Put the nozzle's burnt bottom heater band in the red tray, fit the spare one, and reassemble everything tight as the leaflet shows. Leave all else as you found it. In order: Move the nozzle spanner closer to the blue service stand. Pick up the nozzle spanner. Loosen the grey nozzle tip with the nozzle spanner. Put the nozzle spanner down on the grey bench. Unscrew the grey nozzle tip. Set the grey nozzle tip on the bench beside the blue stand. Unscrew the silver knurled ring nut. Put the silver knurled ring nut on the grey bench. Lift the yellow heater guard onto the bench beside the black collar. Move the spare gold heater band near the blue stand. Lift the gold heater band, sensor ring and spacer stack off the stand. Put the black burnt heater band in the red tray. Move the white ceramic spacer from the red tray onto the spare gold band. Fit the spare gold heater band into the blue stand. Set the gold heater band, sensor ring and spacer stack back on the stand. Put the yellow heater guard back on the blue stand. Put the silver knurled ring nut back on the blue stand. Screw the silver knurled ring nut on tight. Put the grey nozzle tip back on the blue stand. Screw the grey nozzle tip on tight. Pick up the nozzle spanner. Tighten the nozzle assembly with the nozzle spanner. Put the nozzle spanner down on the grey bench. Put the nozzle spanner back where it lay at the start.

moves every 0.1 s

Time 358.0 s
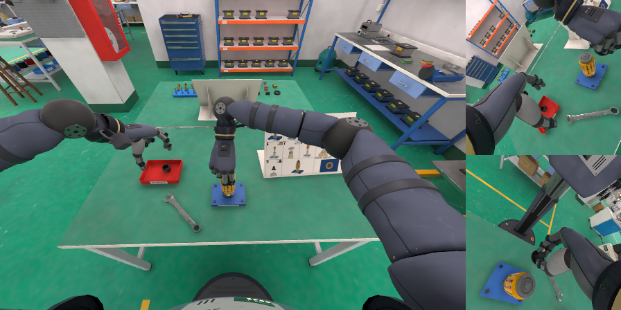C548 R493615327500600499497499400011t515533624i524560625m506557625r490542556l478542551e560563316 L437595334500600500450500413081t515501625i524406626m506406625r490459567l479461560e362554262 E500548

R498500516500483500500
R498500516501483500500e476492501
R497500516501483500500t504518494i498488496m500494497r500501500e473489501
R497499516501483500500e473491500
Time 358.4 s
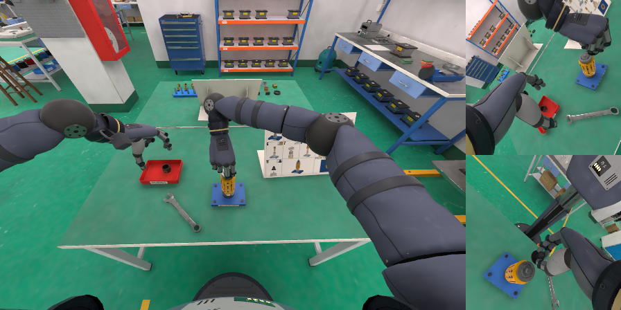C548 R492616334500600499522499403011t515533624i524560625m506557625r490542556l478542551e549560317 L437595334500600500450500413081t515501625i524406626m506406625r490459567l479461560e362554262 E500548

R498500516501483500500e475494499
R498500515500483500500
R498500513500485499500
R499503509501490499500
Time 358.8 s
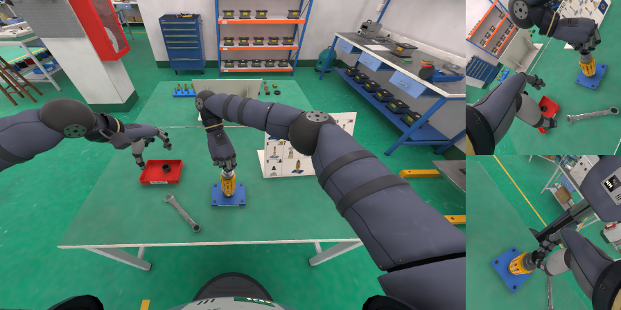C548 R492615340501600499544499410011t516533624i524560625m506557624r490543556l478542551e539558316 L437595334500600500450500413081t515501625i524406626m506406625r490459567l479461560e362554262 E500548

R500506505501494500500
R500505502
R500502501
hold
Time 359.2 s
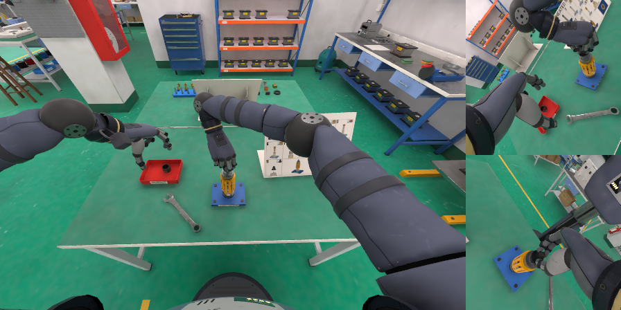C548 R491617341500600500547500412011t516533624i524560625m506557624r490543556l478542551e536559315 L437595334500600500450500413081t515501625i524406626m506406625r490459567l479461560e362554262 E500548

hold
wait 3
R500502499500501500500
R500504499500503500500
R500504499500503500500
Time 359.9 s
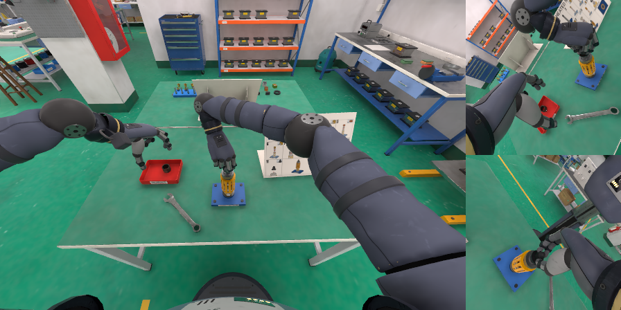C548 R491618341501600500545500411011t516533624i524560625m506557624r490543556l478542551e537559315 L437595334500600500450500413081t515501625i524406626m506406625r490459567l479461560e362554262 E500548

R500504500500503500500
R500506500500502500500
R500507499500505500500t502518494i497487495m500495498
R500504499500523500500e512504502
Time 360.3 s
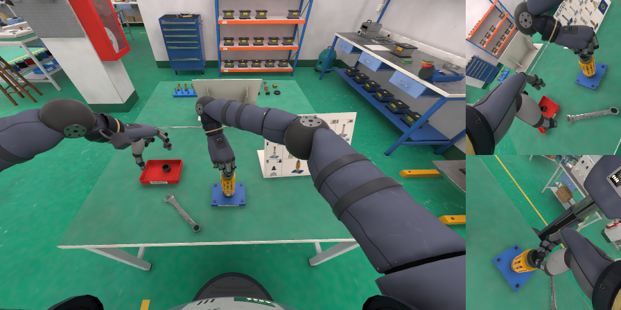C548 R491621341501600500541500409011t515532624i524560625m506556624r490543556l478542551e537561315 L437595334500600500450500413081t515501625i524406626m506406625r490459567l479461560e362554262 E500548

R501502500500543500500e528505504
R501502500500553501500
R501502499500555501500
R501502499500555500500e557507498
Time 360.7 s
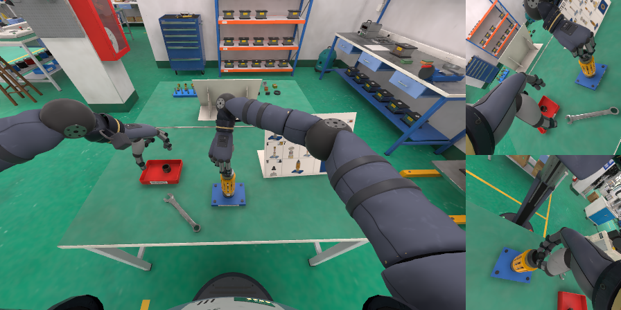C548 R491621341500600500473500404011t513533624i523559625m506557625r490543556l478542551e553564316 L437595334500600500450500413081t515501625i524406626m506406625r490459567l479461560e362554262 E500548

R501502499499555500500t506518494i498489496
R501502499499556501500e558500491
R501502499500555501500
R501502498500552501500
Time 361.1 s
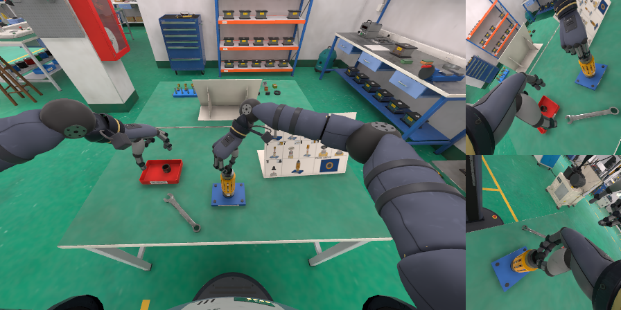C548 R491621342501600500412501453011t513533624i523559625m506557625r490543556l478542551e575564313 L437595334500600500450500413081t515501625i524406626m506406625r490459567l479461560e362554262 E500548

R500502498500548501500e534480490
R500502498499542501500
R500502498499535501500t507518494e513471496 Le499499500
R500502498500531500500
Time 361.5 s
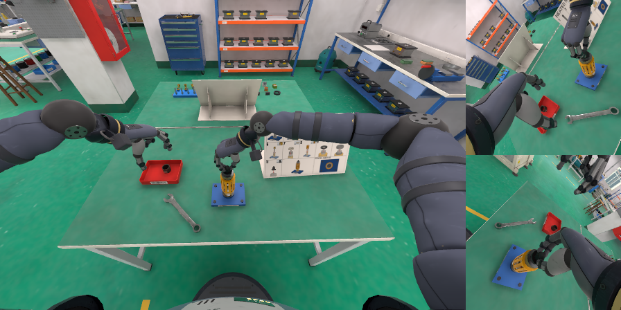C548 R491621342500600500401500513011t513533624i523559625m506557625r490543556l478542551e586554310 L437596334500600500450500413081t515501625i524406626m506406625r490459567l479461560e362554262 E500548

R499502497500529500500e499468499
R499502497499529500500
R499502497499529500500
R499502497500529500500t508518494
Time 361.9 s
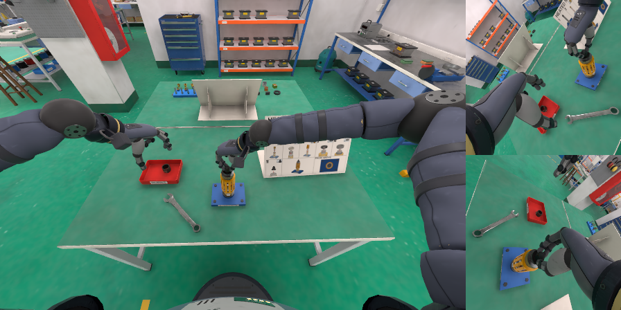C548 R491621342500600500415500553011t513533624i523559625m506557625r490543556l478542551e585544310 L437595334500600500450500413081t515501625i524406626m506406625r490459567l479461560e362554262 E500548

R499502497500530500500
R499502497500538500500
R498502497500547500500e476513510
R498502497500553500500
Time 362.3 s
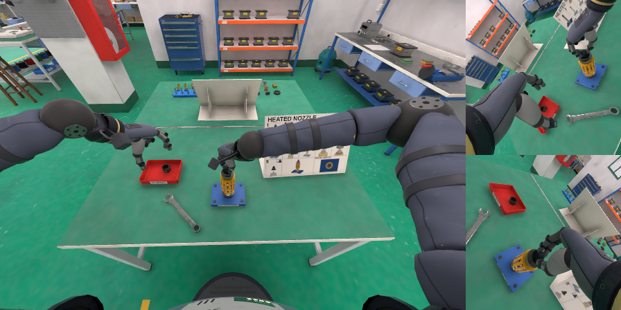C548 R491621342500600500455500589011t514533624i523560625m506557625r490543556l478542551e580549312 L437595334500600500450500413081t515501625i524406626m506406625r490459567l479461560e362554262 E500548

R497502498500555500500e455510513
R497502498500555500500
R497502498500555500500e451512509
R497502499500555500500
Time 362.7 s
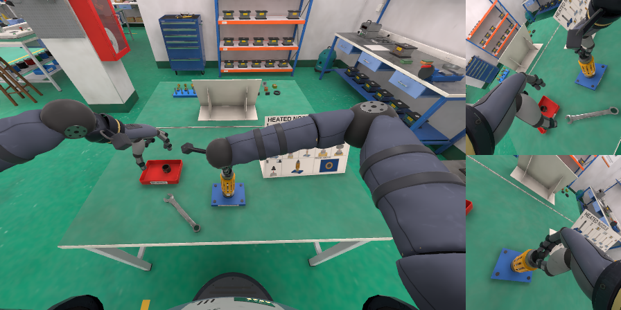C548 R492621342499600501533500594011t514533624i523560625m506557625r490543556l478542551e562553317 L437595334500600500450500413081t515501625i524406626m506406625r490459567l479461560e362554263 E500548

R497501499500553499500e454512502
R497498499500535499500e469502500
R498495499500514500500e487492500 Le500501500
R498495500
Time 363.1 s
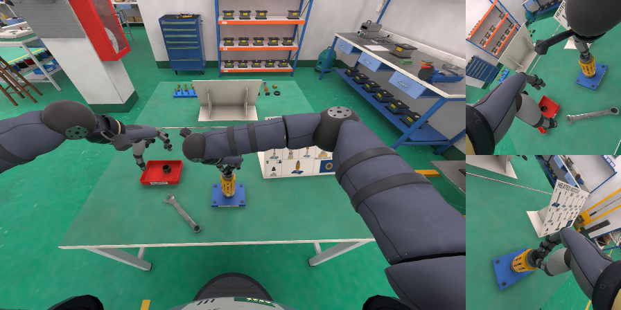C548 R492622341500600500575499566011t514533624i523560625m506558625r490543556l478542551e550556317 L437596334500600500450500413081t515501625i524406626m506406625r490459567l479461560e362555262 E500548

Rt508518494i498487495m500493497
hold
hold
R498498500
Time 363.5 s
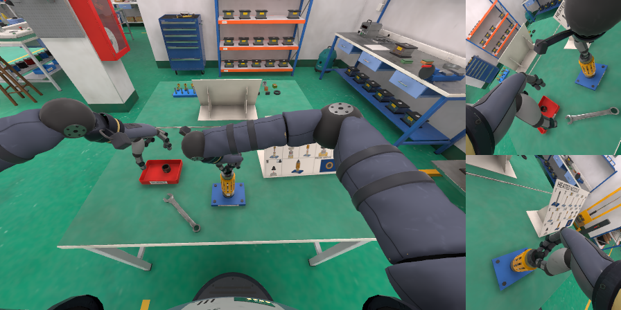C548 R491621341500600500575500566011t515533624i524560625m507558625r490543556l478542551e550554317 L437595334500600500450500413081t515501625i524406626m506406625r490459567l479461560e362555262 E500548

R498501500t505513496i498490497m499495498
Rt502505499i499496499m500498499
Rt500499500i500501500m500501500
Rt500498500i500502500m500502500
Rt500497500i500503500m500503500
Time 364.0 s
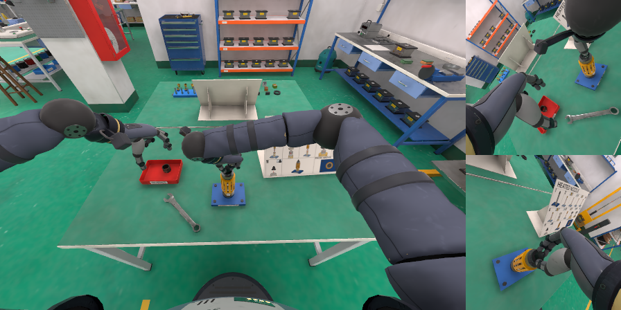C548 R491621341500600501575499566015t515531624i524562626m506559625r490543556l478542551e550555317 L437595334500600500450500413081t515501625i524406626m506406625r490459567l479461560e362555263 E500548

Rt501496500i500504500m500504500
Rt500494500i500507500m500511500r500499502l500498504
Ri500505499m500511499r500498506l500499503
R500500500i500503500m500507500r500499504l501498506
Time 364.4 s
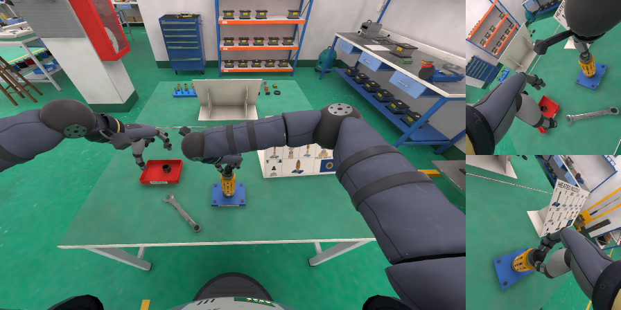C548 R491621341500600501575500566028t515526624i524569625m506569625r490541559l478541553e550555317 L437595334500600500450500413081t515501625i524406626m506406625r490459567l479461560e362555262 E500548

Rm500501500l500500503
Rm500498500r500500502l500500503
Rm500498500l500500502
Rr500500502
Rr500500502
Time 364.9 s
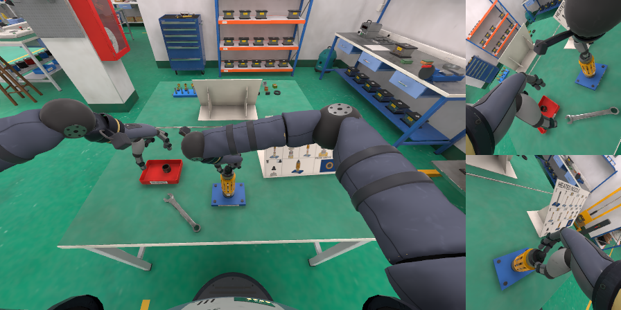C548 R491621341500600501575500566030t515525624i524570626m506569625r490541563l478540558e550555317 L437595334500600500450500413081t515501625i524406626m506406625r490459567l479461560e362555262 E500548

Rr500500502l501500501
R500500500500497500500r500500502
R500500500500478500500l501499501
R501500500500457500500r500499501e531483499
